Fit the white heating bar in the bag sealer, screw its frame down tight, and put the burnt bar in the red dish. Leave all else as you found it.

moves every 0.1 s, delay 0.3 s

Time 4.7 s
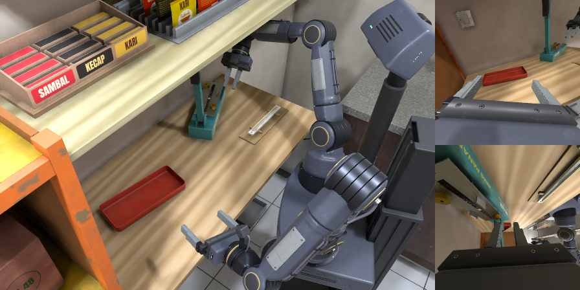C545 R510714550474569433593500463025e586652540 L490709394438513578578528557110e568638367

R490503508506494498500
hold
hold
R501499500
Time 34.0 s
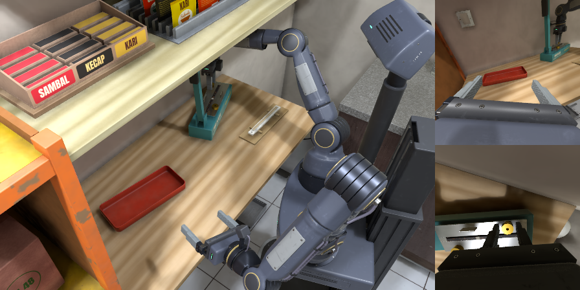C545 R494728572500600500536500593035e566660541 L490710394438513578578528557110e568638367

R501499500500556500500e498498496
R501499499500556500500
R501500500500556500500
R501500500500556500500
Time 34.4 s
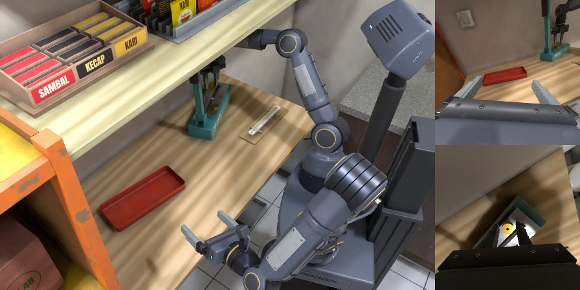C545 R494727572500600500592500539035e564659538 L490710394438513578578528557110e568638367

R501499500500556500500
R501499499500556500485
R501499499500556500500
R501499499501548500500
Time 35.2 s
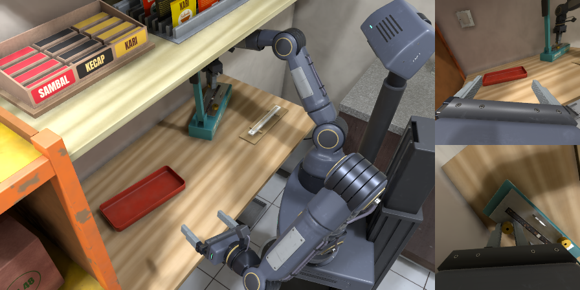C545 R494728572500600500546500411025e561656532 L490710394438513578578528557110e568638367

R501499499500444500500e506505510
R501499499500444500500
R501499499500445501500
R501499499500444500500
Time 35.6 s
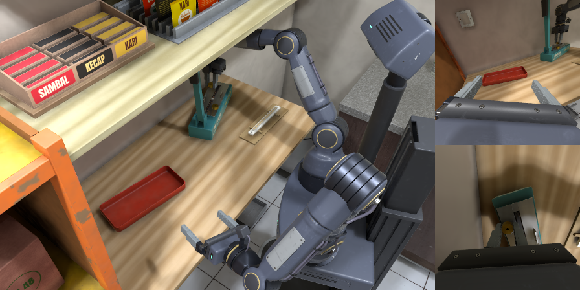C545 R494728572500600500592500462025e562657534 L490709394438513578578528557110e568638367

R501499499500444500500
R501499499500444500500
R501499499500445500500
R501499499500443500500
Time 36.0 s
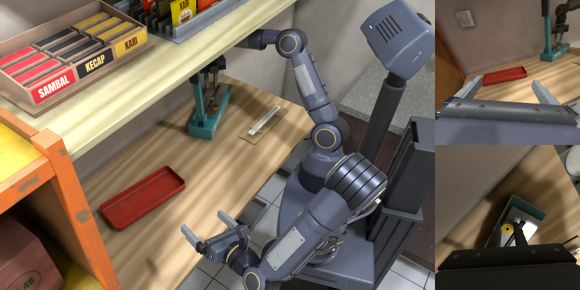C545 R494728572500600500592500540025e564659537 L490709394438513578578528557110e568638367

R501499499500444500500
R501499499499445500500
R501499499500444500500
R501499499500444500500e504506509
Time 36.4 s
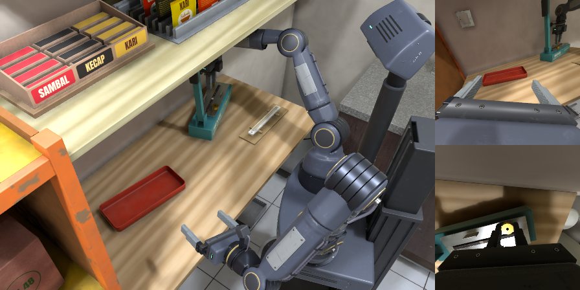C545 R494727572500600500536500593025e566660540 L490709394438513578578528557110e568638367

R501499499500445500500
R501499499500444500500
R501499499500445500500
R501499499500444500511
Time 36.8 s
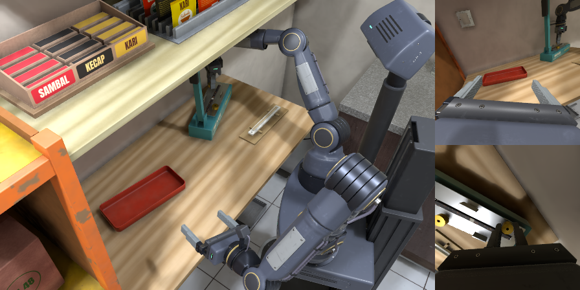C545 R494727572500600500457500591025e567662543 L490709394438513578578528557110e568638367

R501499499500445500500
R501499499500448500500
R501499499500466500500
R501499499500486500500
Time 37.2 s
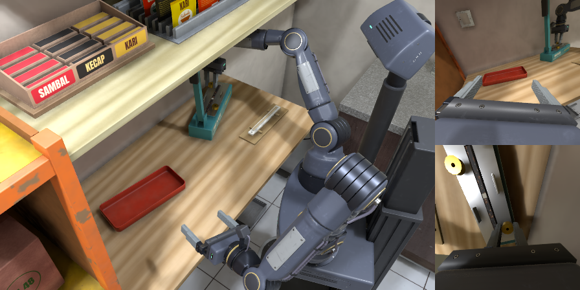C545 R494727572500600500406500534025e569663546 L490709394438513578578528557110e568638367

hold
hold
hold
hold
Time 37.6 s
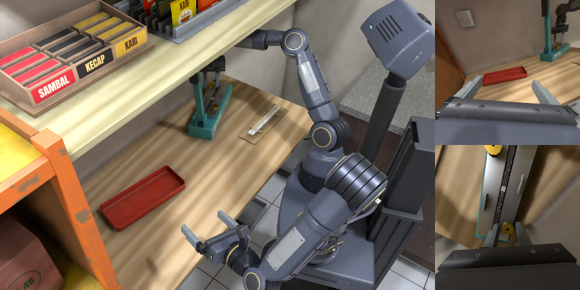C545 R494727571500600500400500493036e569665547 L490709394438513578578528557110e568638367

R500499500500522500500
R501499500500544500500e497498497
R501499500500556500500
R501499500500556500500
R501499499500556500500
R501499499500557500500
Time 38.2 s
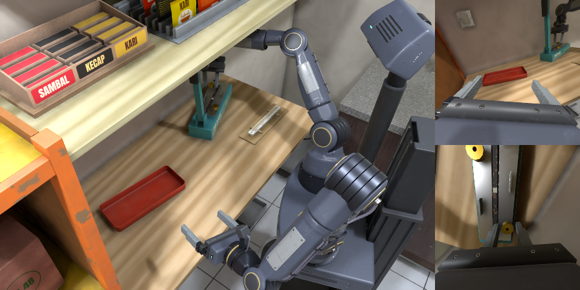C545 R494727572500600500403500523036e568664546 L490710394438513578578528557110e568638367

R501500499500556500500
R500499500500555500500
R501499500500555500500e497498496
R501499500500556500500
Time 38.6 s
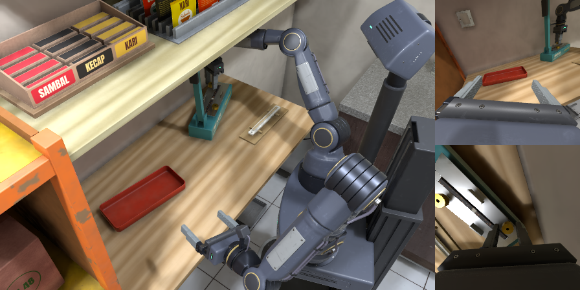C545 R494727572500600500450500586036e567662543 L490709394438513578578528557110e568638367

R501499499500556500500
R501499499500555500500
R501499499500555500500
R501499500500555500500
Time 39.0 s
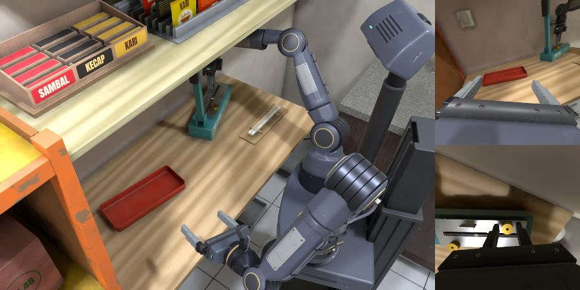C545 R494727572500600500527500596036e566661541 L490709394438513578578528557110e568638367

R501499500500556501500
R501499500500556501500
R501500499500556500500
R501500499500555500500e496499496
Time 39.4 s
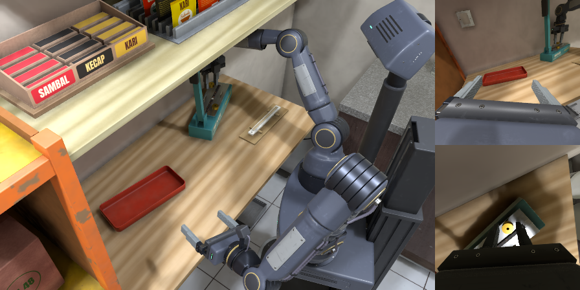C545 R494727572500600500587500549036e564659538 L490709394438513578578528557110e568638367

R501500500500556500500
R501499500500557500479
R500499499500556500500
R500499499500548500500
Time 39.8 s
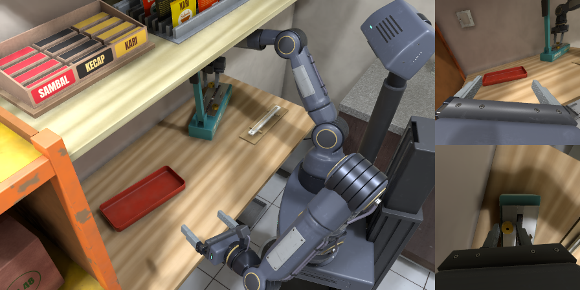C545 R494727572500600500596500472036e563658535 L490710394438513578578527557110e568638367

R501499500500512500500
R501499500500470500500
R501499500500448500500
R501499500500444500500
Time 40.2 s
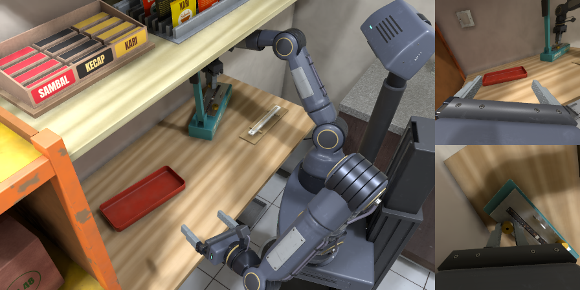C545 R494727572500600500548500412024e561657532 L490709394438513578578528557110e568638367

R501498500500444500500
R501498500500445500500
R501498500500444500500
R501498500500444500500e505504510
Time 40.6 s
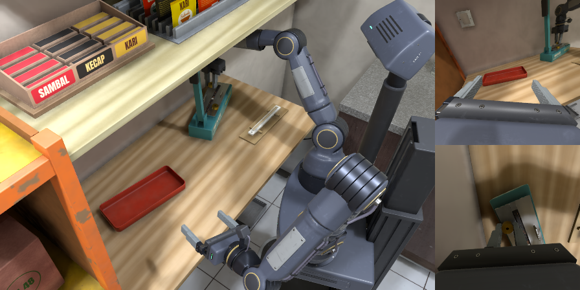C545 R494727571500600500588500453024e562657534 L490709394438513578578528557110e568638367

R501498500500444500500
R500498500500443500500
R500497500500445500500
R500497500500445500500
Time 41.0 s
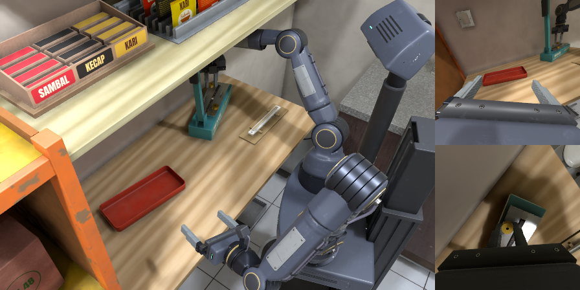C545 R494727571500600500596500529024e564658537 L490709394438513578578528557110e568638367

R500497500500443500500
R500497500500444500500
R500497500500445500500
R500497499500445500500
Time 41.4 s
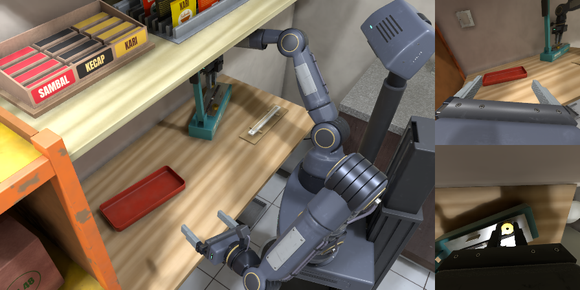C545 R495727572500600500546500589024e566660540 L490709394438513578578528557110e568638367

R500496499500444500500
R500496499500444500500e503507509
R501499499500443500500
R501500499499445500500
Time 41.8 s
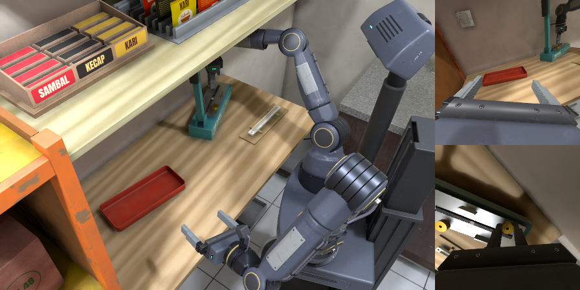C545 R495727572500600500467500594024e567661543 L490709394438513578578528557110e568638367

R501499499500445500500
R500499499500449500500
R501498499500466500500
hold
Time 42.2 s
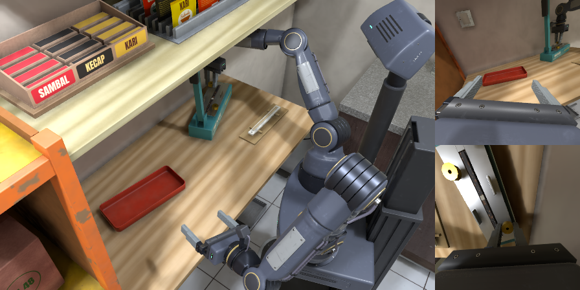C545 R494727572500600500409500542024e568664546 L490709394438513578578528557110e568638367

R501499499
hold
R501498499
R501491499499502500500
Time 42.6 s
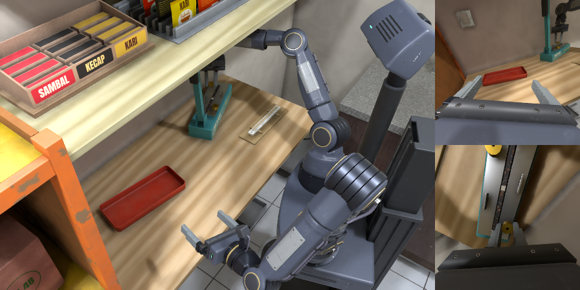C545 R494726572500600500400500494024e569665547 L490710394438513578578528557110e568638367

R501481499500506500500
R501468499500515501500
R503460499500524500500
R508465498500530500500
R515477496500533500500
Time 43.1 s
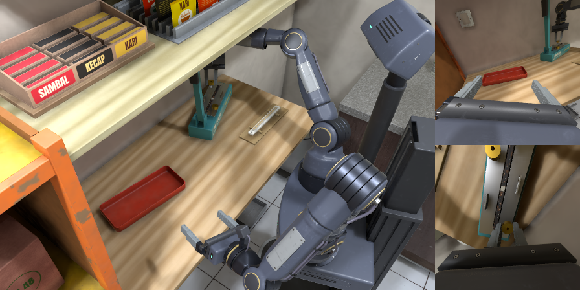C545 R494723572500600500400500497024e568664546 L490709394438513578578528557110e568638367

R526498493500533500500
R535515490500533500500
R541526489500534500500
R542529488500534500500
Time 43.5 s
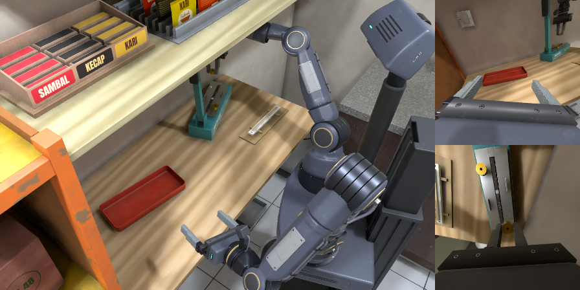C545 R497710571500600500407500536024e570660542 L490710394438513578578528557110e568638367

R541530488499533500500
R540531488499532500500
R536533490500532500500
R529533492500531500500
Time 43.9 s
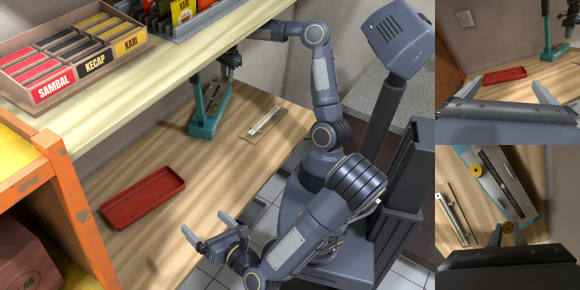C545 R513719567500600501435499576024e585651538 L490709394438513578578528557110e568638367

R520533494500528499500
R512530496500523500500
R506523498500517500500
R503514499500511500500e499504506
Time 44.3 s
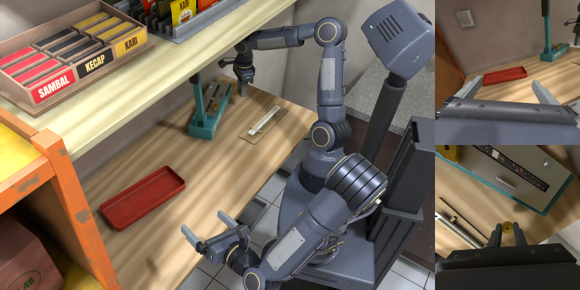C545 R527733563500600500475500597024e594646532 L490709394438513578578528557110e568638367

R501507500
hold
R501499500500500500500
hold
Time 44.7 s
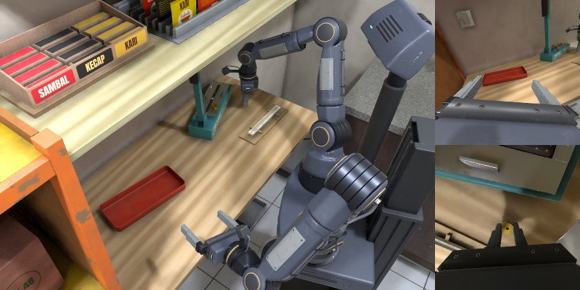C545 R530743562500600500501500600024e593647534 L490710394438513578578528557110e568638367

hold
R500501499
R500504499
R501506500
R501505500
R501505500
